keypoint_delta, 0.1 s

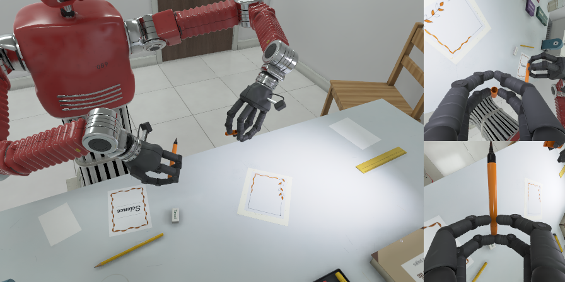R -86 593 524, 53 82 22, 85 -49 -19, 6, tips 18 -12 131, 18 10 131, -18 6 129, -18 -6 129. L 90 544 645, -45 77 -46, -68 -62 -38, 0, tips 18 5 146, 18 -8 146, -18 -12 146, -18 13 146. Camera 675, 2 66 75, 100 -3 0

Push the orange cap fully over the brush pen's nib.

R489500494519486508507489511t500505498i500492496m500494497r500507496 L486500498467482517465485515t500497499i500503499m500505498r500495498
